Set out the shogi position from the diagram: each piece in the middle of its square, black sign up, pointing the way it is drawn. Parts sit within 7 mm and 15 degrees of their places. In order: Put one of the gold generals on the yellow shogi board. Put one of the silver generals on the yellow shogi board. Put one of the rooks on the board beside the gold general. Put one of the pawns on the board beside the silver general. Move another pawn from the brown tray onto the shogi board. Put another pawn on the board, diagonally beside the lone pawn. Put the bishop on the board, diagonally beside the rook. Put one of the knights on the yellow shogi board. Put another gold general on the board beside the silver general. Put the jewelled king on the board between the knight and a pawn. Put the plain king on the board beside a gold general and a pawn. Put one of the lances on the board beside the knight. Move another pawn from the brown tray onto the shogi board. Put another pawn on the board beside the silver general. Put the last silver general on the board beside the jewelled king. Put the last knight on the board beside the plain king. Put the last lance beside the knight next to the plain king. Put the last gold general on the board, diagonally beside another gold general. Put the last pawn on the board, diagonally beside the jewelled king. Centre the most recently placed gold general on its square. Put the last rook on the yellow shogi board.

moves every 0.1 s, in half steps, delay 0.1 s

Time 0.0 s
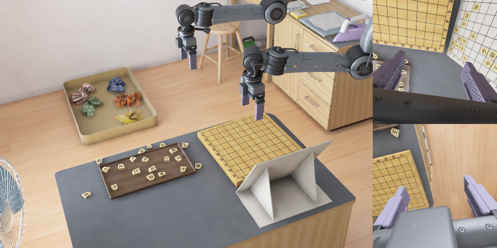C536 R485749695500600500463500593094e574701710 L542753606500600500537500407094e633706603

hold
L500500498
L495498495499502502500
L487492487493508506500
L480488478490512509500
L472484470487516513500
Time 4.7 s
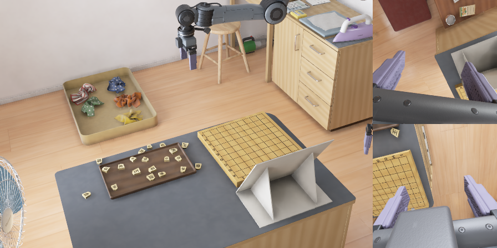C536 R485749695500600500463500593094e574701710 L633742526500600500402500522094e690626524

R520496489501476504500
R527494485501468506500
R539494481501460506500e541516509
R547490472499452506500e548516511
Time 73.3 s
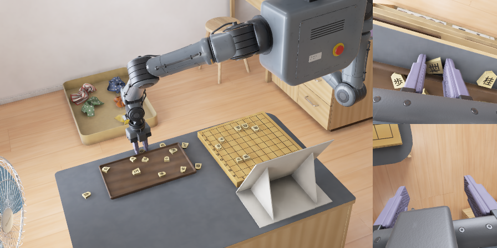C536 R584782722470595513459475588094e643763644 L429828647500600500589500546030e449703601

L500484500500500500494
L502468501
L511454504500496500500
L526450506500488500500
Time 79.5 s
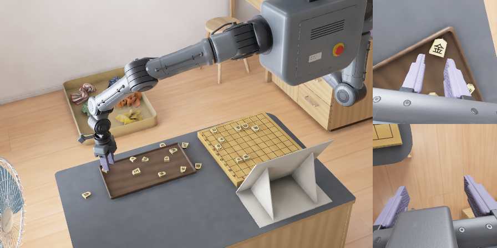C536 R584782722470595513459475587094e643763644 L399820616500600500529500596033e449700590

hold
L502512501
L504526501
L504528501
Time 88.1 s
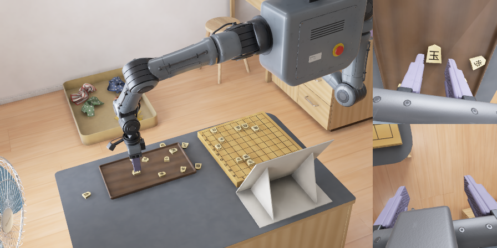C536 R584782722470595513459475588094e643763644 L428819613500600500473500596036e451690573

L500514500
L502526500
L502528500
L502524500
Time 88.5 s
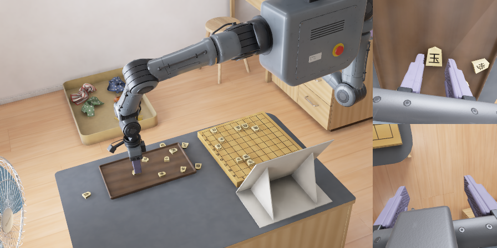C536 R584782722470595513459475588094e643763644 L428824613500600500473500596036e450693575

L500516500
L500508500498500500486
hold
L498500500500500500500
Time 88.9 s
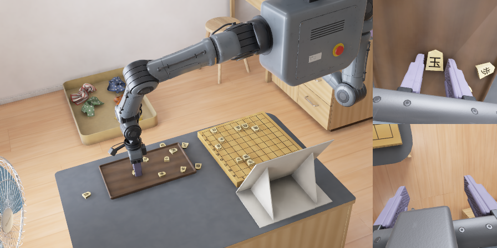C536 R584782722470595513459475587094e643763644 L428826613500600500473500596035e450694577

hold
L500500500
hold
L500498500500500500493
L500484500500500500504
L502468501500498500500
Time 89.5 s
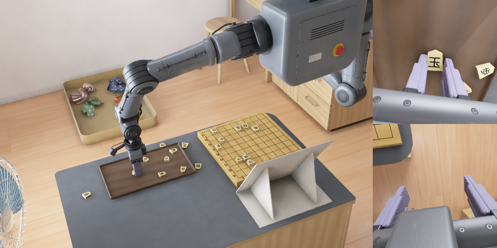C536 R584782722470595513459475588094e643763644 L428826613500600500473500596027e450694577

L509454504500494500500
L524450513500488500500
L548454528500474500500
L571464541500462498500
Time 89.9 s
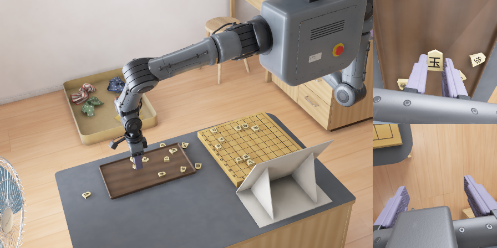C536 R584782722470595513459475588094e643763644 L430817614499600500469500595027e451689572

L591482553500452498500
L604496560500444500500
L611500562500440500500
L612500564500438500500
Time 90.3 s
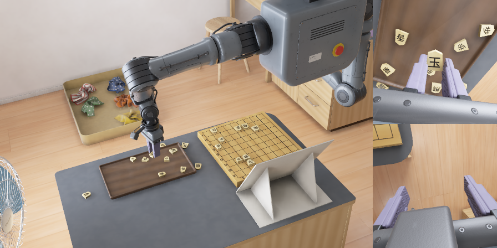C536 R584782722470595513459475588094e643763644 L449812625500600500438500578027e451689573

L611502562500438500500e490534560
L611502562500438498500e491536574
L612500564500440498500
L612500564500440500500
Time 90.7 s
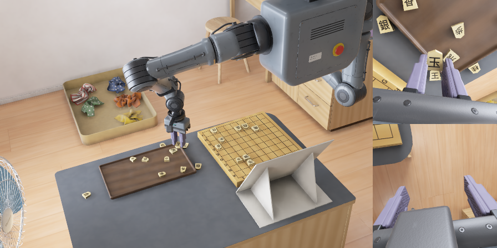C536 R584782722470595513459475588094e643763644 L474812639500600500409500541027e449696585

L611502562500438500500
L609502561500440500500
L597502555500446500500
L578506545500456500500e529542579
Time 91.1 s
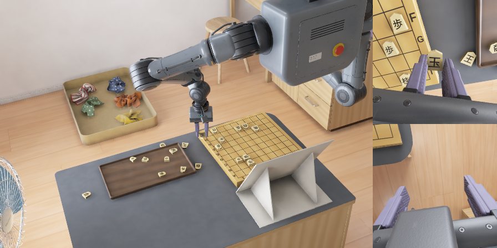C536 R584782722470595513459475588094e643763644 L499812652500600500400500497027e451709606

L554512530500468500500e524528556
L533514517500480500500e516520533
L514510507
hold
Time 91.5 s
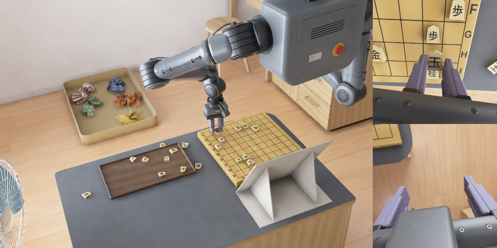C536 R584782722470595513459475588094e643763644 L512814660499600500404499472027e457716619

hold
hold
L499510502500498500500
L497520503500496500500
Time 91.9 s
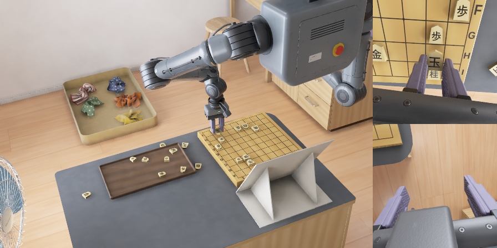C536 R584782722470595513459475587094e643763644 L512815660500600500404500472027e457717619

L498522500
L500520500
L500516500
L500510500502500500510
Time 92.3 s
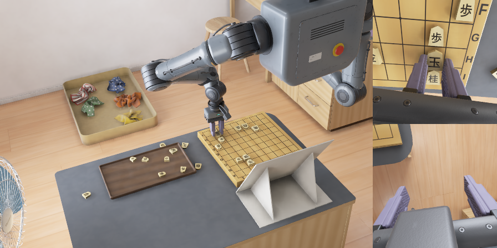C536 R584782722470595513459475588094e643763644 L512820660500600500405499470027e458719619

L500504500500500500506
hold
L500502500500500500500
hold
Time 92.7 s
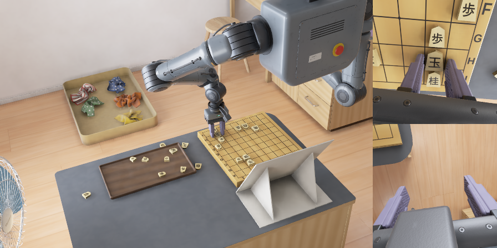C536 R584782722470595513459475588094e643763644 L512820660500600500405500470036e458719619

hold
L498498500
L500486500
L498472500
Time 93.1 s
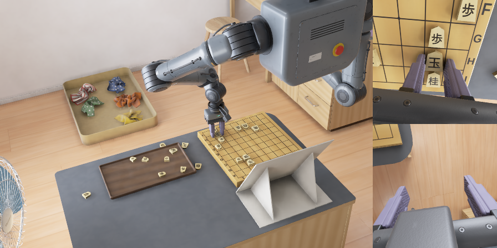C536 R584782722470595513459475588094e643763644 L512820660500600500405500470033e458719619

L494462499500508500500
L485462497500516500512
L474476496500530500500
L461492493500546500500
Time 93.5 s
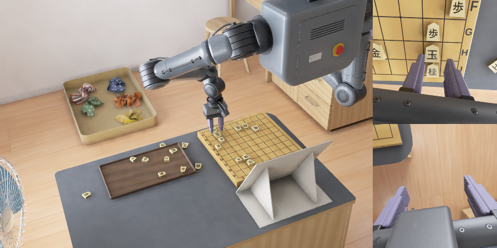C536 R584782722470595513459475587094e643763644 L510813660500600500403500476033e456715618

L448500490500560500500e481468472
L440502488500570500500
L436500488500574500500
L438502488500574500500
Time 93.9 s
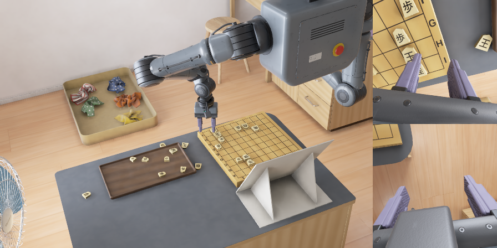C536 R584782722470595513459475588094e643763644 L499812658500600500402500519045e452709612

L436512488500576500500
L438524488500574500500
L446530488500564500500e497488486
L455532490500552500500
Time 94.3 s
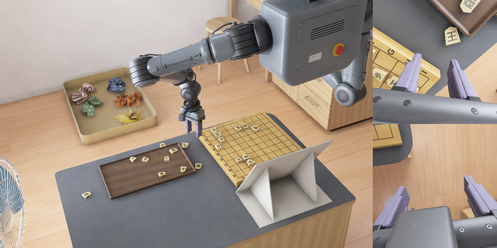C536 R584782722470595513459475588094e643763644 L485815656500600500427500569045e450704604

L468526495500538500500
L481520496500524502500
L494510499
L500504500
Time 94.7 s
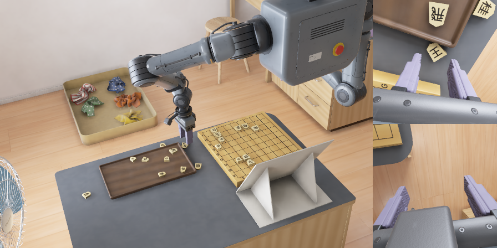C536 R584782722470595513459475588094e643763644 L478821654500600500451500587045e450704604

L500500500
hold
L500502500
L500514500500502498500
L502524500
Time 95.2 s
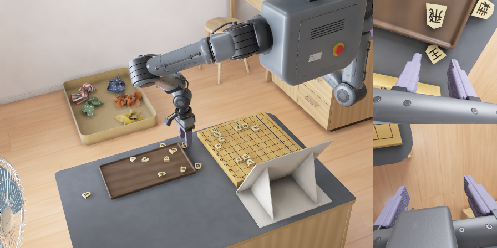C536 R584782722470595513459475588094e643763644 L478822654500600500452500588045e450705604

L502526500500502500500
L500522500
L498516500
L500510500502500500486
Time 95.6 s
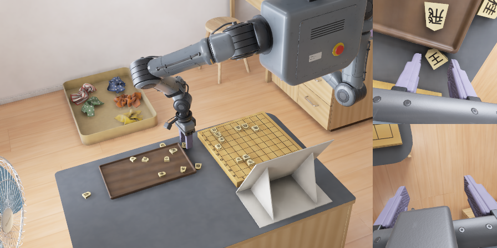C536 R584782722470595513459475588094e643763644 L478827654500600500453500588045e451707605

hold
hold
hold
hold
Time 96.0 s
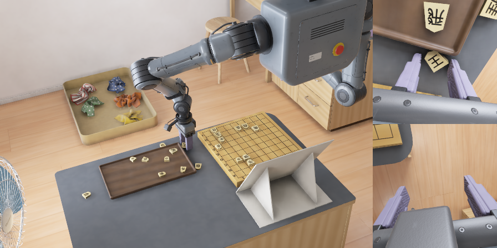C536 R584782722470595513459475588094e643763644 L478828654500600500453500588042e451707605

hold
L500498500
L500484500500500500493
L500466500500500500504
L500452500
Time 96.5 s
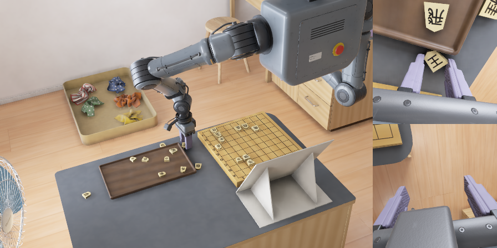C536 R584782722470595513459475588094e643763644 L478826654500600500453500588036e451707604

L500444500
L505448497498508500500
L512458491498516500500
L526476479500530500500
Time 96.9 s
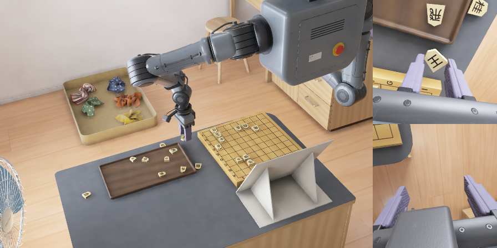C536 R584782722470595513459475588094e643763644 L478815654500600500455500589036e449701601

L536492469500546500500e498492492
L548500458500560500500e498494492
L555500454500568500500
L558500451500572500500
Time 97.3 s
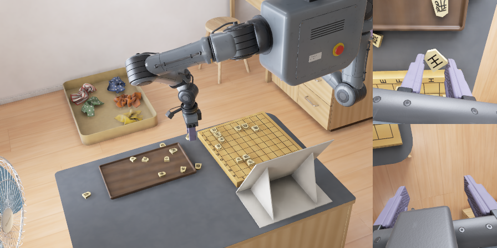C536 R584782722470595513459475588094e643763644 L486812647500600500487500599036e448699598

L558502449500572498500
L558500449500572498500
L558500451500574500500
L558500451500574500500e503512505
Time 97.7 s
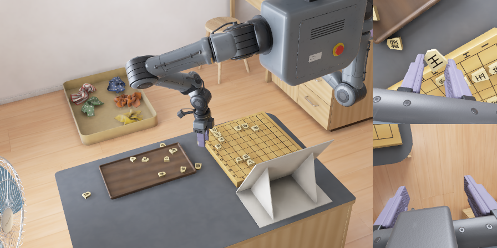C536 R584782722470595513459475588094e643763644 L498812636500600500541500591036e449701596

L560500451500572500500e502514508
L558500451502572500500e503514505
L558500451500574500500
L558500449500574500500
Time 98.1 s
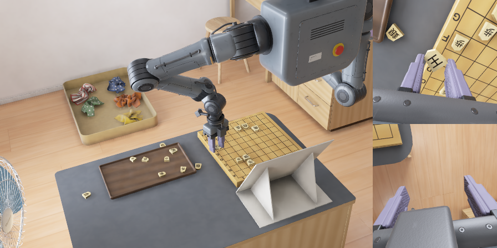C536 R584782722470595513459475588094e643763644 L511812625500600500583500555036e450704597

L558500451500574498500e513534493
L558500449500572500500e515536492
L556500452500570500500e516538490
L550502459500564500500e515534486
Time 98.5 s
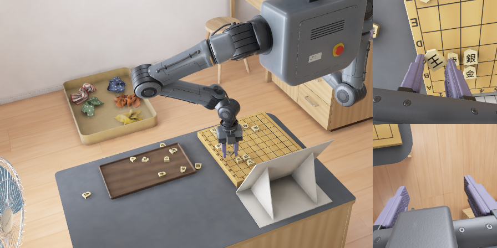C536 R584782722470595513459475587094e643763644 L524812614500600500600500502036e452711598

L541508466500552500500e514530482
L529512475502536500500e509516488
L517514486501522498500e506508492
L507508496500512498500e503506497
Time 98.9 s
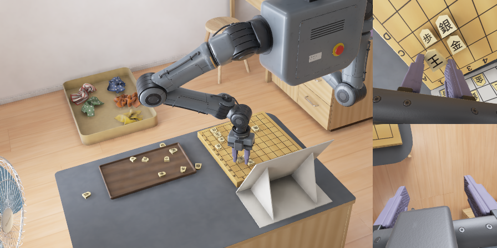C536 R584783722470595513459475588094e643763644 L533814606500600500593500464036e455718595

hold
hold
hold
L498500500
hold
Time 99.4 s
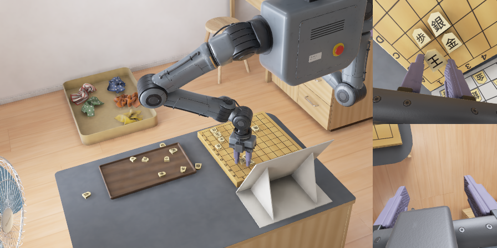C536 R584782722470595513459475588094e643763644 L534815605501600500591499459036e456718595

L500506498
L500514498500500502500e503506495
L500520498e504508493
L500522498e506508492
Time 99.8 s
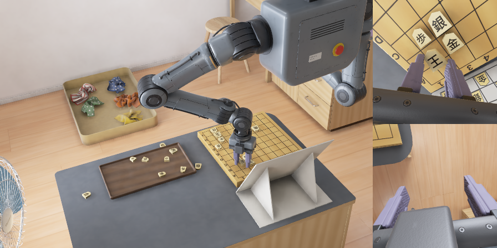C536 R584782722470595513459475587094e643763644 L534817605500600500591500459036e456719594

L500518502e505508495
L501512504
L500506502500500500510
L500502500500498500506
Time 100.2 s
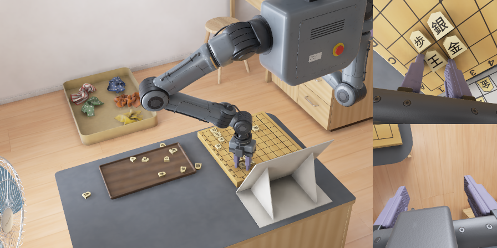C536 R584783722470595513459475588094e643763644 L534820605500600500591500459036e457721593

hold
hold
hold
hold
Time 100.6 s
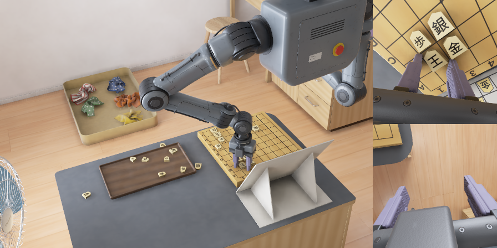C536 R584782722470595513459475588094e643763644 L534820605500600500592500460042e457721593

L500498500
L500490500
L500482500
L500474500
L494470501500498500496
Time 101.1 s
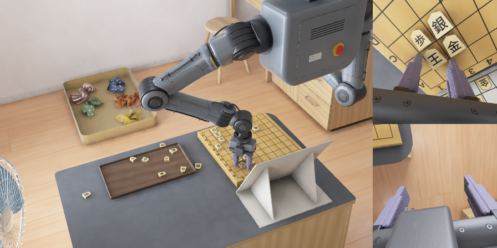C536 R584782722470595513459475587094e643763644 L534818605500600500591500460042e457720593

L486470503500492500500
L470478503500480500500
L452490505500466500500
L432498508500454500500
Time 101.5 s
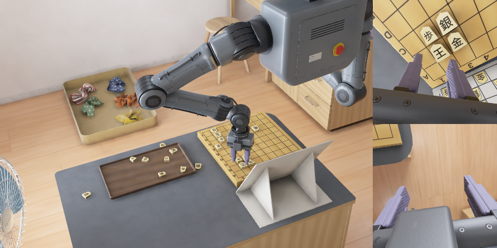C536 R584782722470595513459475587094e643763644 L531812606500600500594500467041e455715588

L416500510500442500500
L406500512500436500500
L404500512500436500500
L406500512500436500500
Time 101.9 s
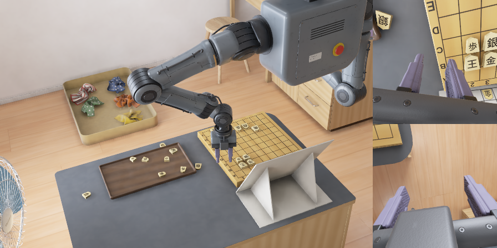C536 R584782722470595513459475588094e643763644 L513812608500600500600500508038e452701577

L406500510500434500500
L406504510500436500500
L406510512500436500500
L414518512500440500500
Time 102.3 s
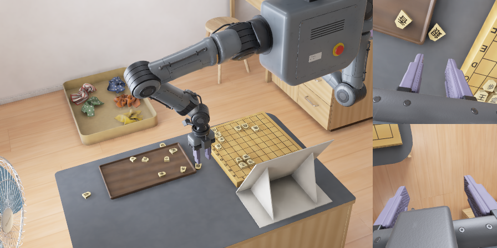C536 R584782722470595513459475588094e643763644 L492812610500600500584500555038e452691569

L424528510500448502500
L444530507500462502500
L464524504500476500500
L480514503500488500500
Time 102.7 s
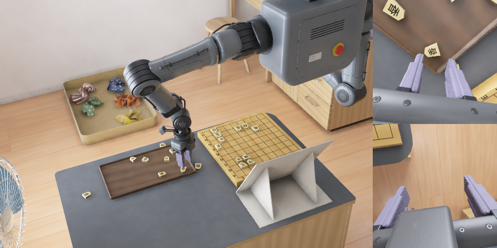C536 R584782722470595513459475588094e643763644 L476818613500600500556500583038e452690569

hold
L500502500500498500500
hold
L500500500
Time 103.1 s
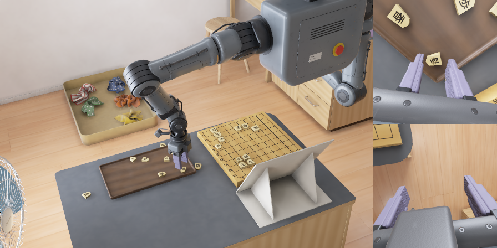C536 R584782722470595513459475587094e643763644 L474819613500600500551500586038e452691570

L500506500
L502520500
L504528499
L504526499
